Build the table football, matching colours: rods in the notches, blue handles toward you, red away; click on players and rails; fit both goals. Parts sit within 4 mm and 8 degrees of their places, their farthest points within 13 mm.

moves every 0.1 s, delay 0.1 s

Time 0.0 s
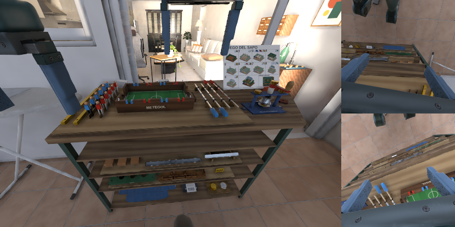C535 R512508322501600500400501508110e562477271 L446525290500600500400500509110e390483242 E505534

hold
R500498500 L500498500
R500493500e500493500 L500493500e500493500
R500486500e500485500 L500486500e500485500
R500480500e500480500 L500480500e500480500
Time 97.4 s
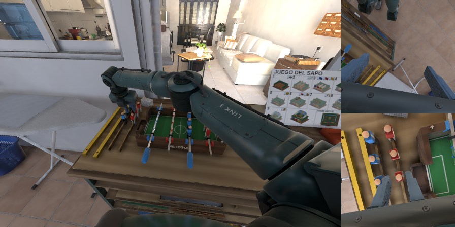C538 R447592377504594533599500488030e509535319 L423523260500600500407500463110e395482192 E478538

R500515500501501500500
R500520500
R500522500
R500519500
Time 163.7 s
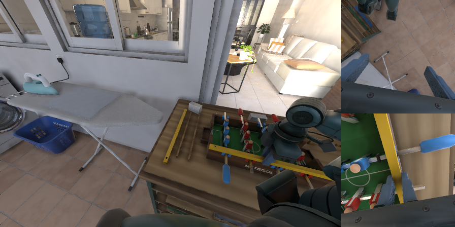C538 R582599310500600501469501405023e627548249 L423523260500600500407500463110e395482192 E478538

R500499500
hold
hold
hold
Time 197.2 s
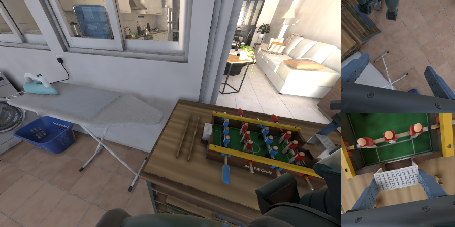C538 R640590321484599506531500595076e627545246 L423523260500600500407500463110e395482192 E478538

R500510500
R500519500
R500525499
R500526499
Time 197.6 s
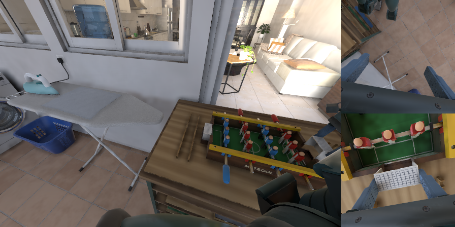C538 R639597321484599506531500595076e627545246 L423523260500600500407500463110e395482192 E478538

R501522500
R502516500
R501509500
hold
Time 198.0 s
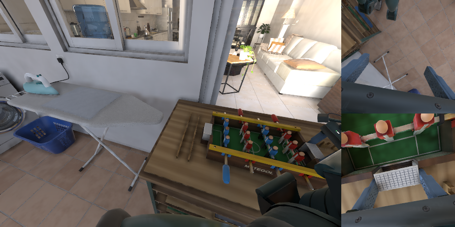C538 R640605321484598506531500595076e627546246 L423523260500600500407500463110e395482192 E478538

hold
hold
R500500499499500500516
hold
R500500500
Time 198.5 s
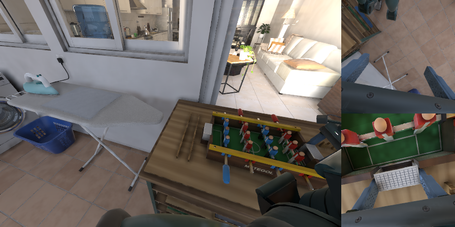C538 R640605321484599505531500595084e627546246 L423523260500600500407500463110e395482192 E478538

hold
R500498500
R500490500
R499480499
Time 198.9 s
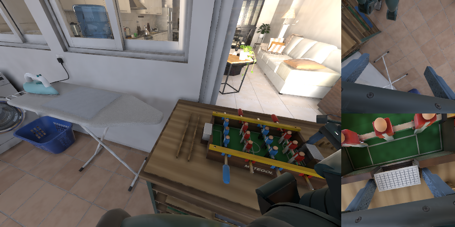C538 R640604321484599505531500595092e627546246 L423523260500600500407500463110e395482192 E478538

R498469496e500498496
R498462493e499498492
R496459490e499498492
R495459487501500500500e499490489
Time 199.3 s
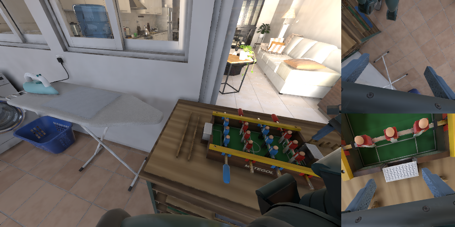C538 R639590319484599505531500595092e627544244 L423523260500600500407500463110e395482192 E478538

R495462485e499480486
R495466485e498474486 Le499500500
R495474487e497475488
R496482491e497481491
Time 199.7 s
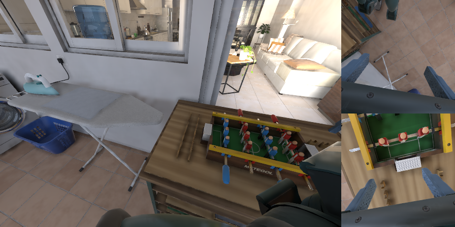C538 R637575312484599506531499595092e626535238 L423524260500600500407500463110e395482192 E478538

R498491496e498489495
R500497499e500498500
Re500500500
hold
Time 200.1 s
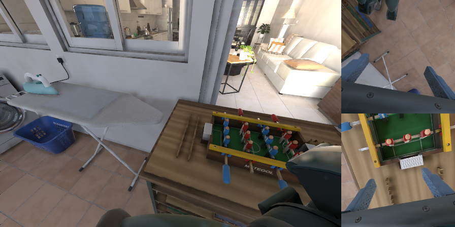C538 R636570311484599506531499595092e625532236 L423523260500600500407500463110e395482192 E478538

hold
hold
hold
hold
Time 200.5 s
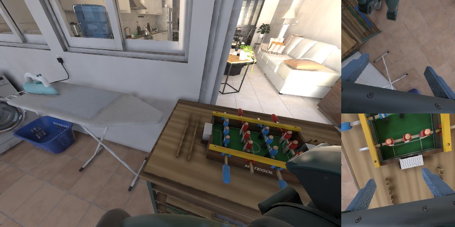C538 R636570311484599506531499595092e625532236 L423523260500600500407500463110e395482192 E478538

hold
hold
hold
hold
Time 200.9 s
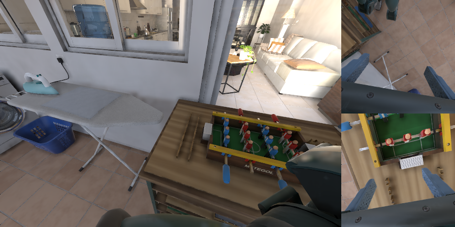C538 R636570311484599506531499595092e625532236 L423523260500600500407500463110e395482192 E478538

hold
hold
hold
hold
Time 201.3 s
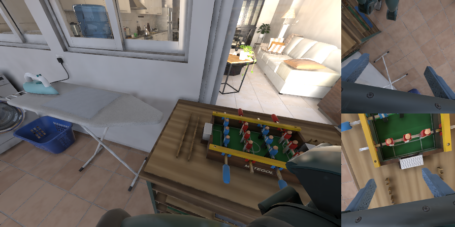C538 R636570311484599506531499595092e625532236 L423523260500600500407500463110e395482192 E478538

done
